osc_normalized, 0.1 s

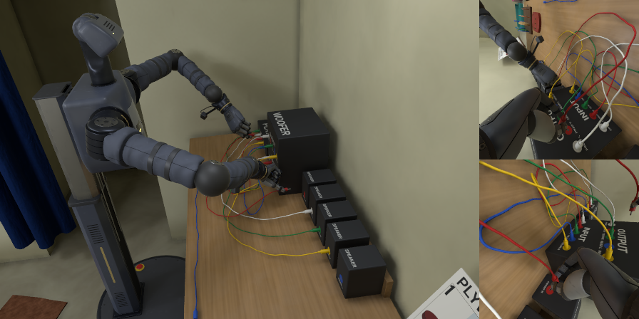R 608 -83 85, 70 -18 -69, 6 98 -20, 1, tips 14 36 125, 16 59 126, 6 45 65, -10 42 57, -21 41 52. L 531 151 214, 71 10 -69, 5 98 20, 1, tips 14 -35 124, 16 -59 126, 7 -44 65, -10 -42 57, -21 -41 52. Base. Camera 335 -1157 915, 10 84 -53, 98 -16 -7

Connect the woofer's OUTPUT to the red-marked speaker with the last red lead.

[0.032, -0.003, -0.038, 0.000, 0.000, 0.000, 1.00, 0.000, 0.000, 0.000, 0.000, 0.000, 0.000, 0.000, 0.000, 0.000, 0.000, 0.000, 0.000, 0.000, 0.000, 0.000, 0.035, -0.003, -0.041, 0.000, 0.007, 0.007, 1.00, 0.000, 0.000, 0.000, 0.000, 0.000, 0.000, 0.000, 0.000, 0.000, 0.000, 0.000, 0.000, 0.000, 0.000, 0.000, 0.000, 0.000, 0.000]
